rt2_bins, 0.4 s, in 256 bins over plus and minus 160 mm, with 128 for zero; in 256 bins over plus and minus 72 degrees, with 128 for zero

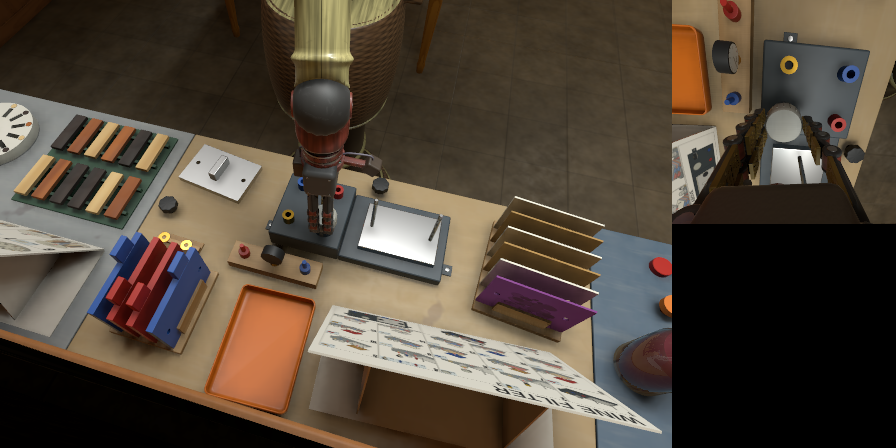R 583 119 112, 0 0 -100, -100 -9 0, 49. Base. Camera 983 227 785, -49 -10 -87, -23 97 2

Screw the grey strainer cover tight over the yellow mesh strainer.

0 128 128 128 128 128 128 139 128 128 128
